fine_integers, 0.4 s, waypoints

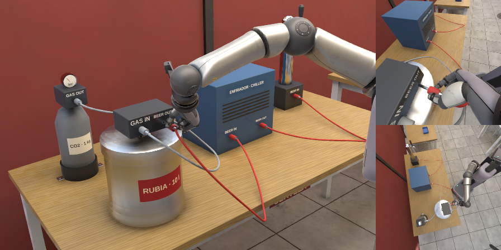R 596 24 294, 73 -3 -68, -50 -71 -50, 4, tips 15 29 104, 13 53 105, 6 38 52, -8 36 47. Base. Camera 107 914 749, 41 -82 -41, -90 -43 -4
59643,2355,29414,-24444,10327,-10813,397,1452,2883,10391,1287,5278,10468,564,3801,5216,-830,3605,4660,0,0,0

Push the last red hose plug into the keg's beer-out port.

59398,2229,29322,-24558,8911,-11101,0,1705,5287,9291,1820,2790,9373,564,3805,5210,-828,3608,4653,-7,1,1
